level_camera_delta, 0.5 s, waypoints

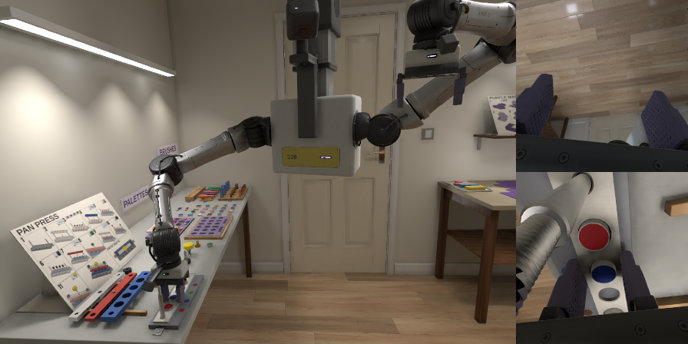R -282 518 775, 0 100 0, -100 0 9, 38. L 366 -14 631, 0 100 0, -90 0 44, 94. Base. Camera 1333, -1 19 98, 100 5 0

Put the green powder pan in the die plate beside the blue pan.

R505440555500501500500 L500500500 B500500500
